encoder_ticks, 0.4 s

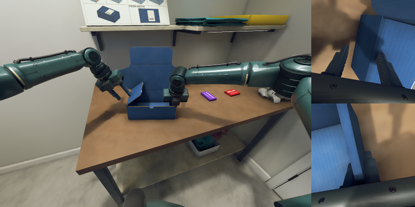R joints 105 34 -112 91 85 -68 67, 568 -173 24, 32 -5 -94, -14 -99 1, 9. L joints 100 24 -97 64 116 -70 30, 603 74 96, 11 -43 -89, -13 -90 42, 51. Torso joints 248. Base. Head -9 36. Camera 115 -13 391, 80 -12 -59, -15 -99 0
3247,2431,769,3083,3012,1272,2806,9,3188,2325,940,2778,3370,1251,2394,51,248,0,0,2048,1950,2461

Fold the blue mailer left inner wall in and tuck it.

3243,2431,765,3089,2999,1282,2816,7,3181,2293,939,2801,3342,1291,2449,52,247,0,0,2048,1951,2461
